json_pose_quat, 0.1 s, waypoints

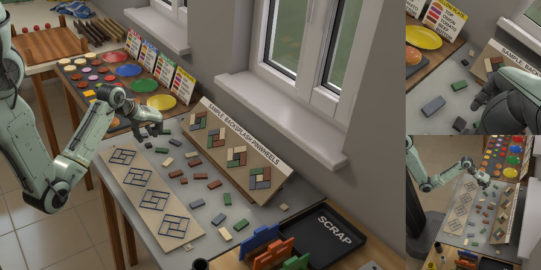R 518 208 54, 1 7 -100, 100 0 1, 22, tips 20 28 149, 20 85 151, 8 52 89, -13 48 80. Base. Camera 51 -879 930, 44 67 -60, 84 -53 1
{"arm": {"position": [0.518, 0.208, 0.054], "rotation": [0.020, -0.707, -0.707, -0.028], "gripper": 0.022, "thumb": [0.020, 0.028, 0.149], "index": [0.020, 0.085, 0.151], "middle": [0.008, 0.052, 0.089], "ring": [-0.013, 0.048, 0.080]}, "base": [0.000, 0.000, 0.000]}

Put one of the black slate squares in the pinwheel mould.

{"arm": {"position": [0.521, 0.211, 0.028], "rotation": [0.022, -0.707, -0.707, -0.025], "gripper": 0.021, "thumb": [0.020, 0.029, 0.149], "middle": [0.008, 0.052, 0.090]}}
